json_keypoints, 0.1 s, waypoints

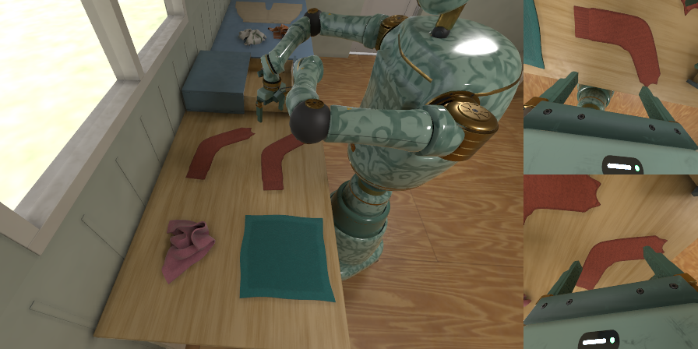R 450 -186 168, -1 0 -100, -70 -72 0, 110. L 345 -47 222, 0 0 -100, 0 -100 0, 110. Base. Camera 454 674 813, 2 -63 -77, -100 -5 2
{"right": {"points": [451.2, -186.6, 287.8, 495.5, -139.6, 167.5, 404.7, -232.6, 168.0]}, "left": {"points": [345.3, -47.5, 342.1, 345.2, -112.4, 222.1, 345.2, 17.6, 222.2]}, "base": [0.0, 0.0, 0.000]}

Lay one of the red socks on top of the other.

{"right": {"points": [451.0, -185.2, 287.4, 495.1, -137.8, 167.2, 404.5, -231.0, 167.5]}, "left": {"points": [345.2, -46.6, 342.3, 345.2, -111.6, 222.4, 345.2, 18.4, 222.3]}, "base": [16.0, -72.3, -0.006]}
